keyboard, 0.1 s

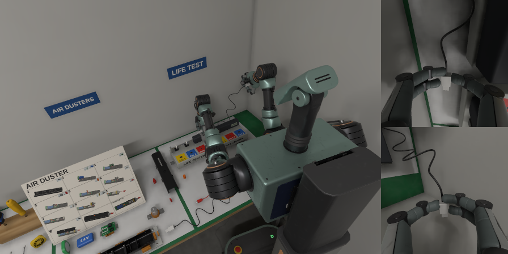R 235 665 1084, -25 69 68, -30 -72 63, 7, tips 0 -15 130, 12 4 131, -12 13 130. L -37 893 979, -11 99 6, 35 9 -93, 11, tips 0 19 130, 12 -5 132, -12 -14 130. Base. Camera 1731, -8 65 75, 99 12 0

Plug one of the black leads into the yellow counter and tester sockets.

R> x7 L> a6 r22 s2 i5 q2 x11 thumb 0 -5 -3 index 0 4 -3 middle 0 4 -3
